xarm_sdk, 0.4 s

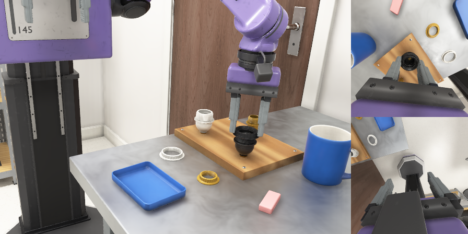R 358 -23 277, 0 0 -100, 0 -100 0, 94. L 589 285 83, 0 0 -100, -69 -72 0, 44. Camera 1071 -159 338, -81 47 -35, 48 87 4
right.set_servo_cartesian([358.3, -22.9, 277.3, 180.0, 0.1, 0.0])
right.set_gripper_position(850)
left.set_servo_cartesian([589.1, 284.8, 83.3, 179.9, -0.2, -43.5])
left.set_gripper_position(395)

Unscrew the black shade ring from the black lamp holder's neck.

right.set_servo_cartesian([357.9, -23.1, 277.5, 180.0, 0.0, 0.0])
left.set_servo_cartesian([589.1, 284.7, 84.1, 179.9, -0.2, -15.5])
left.set_gripper_position(512)
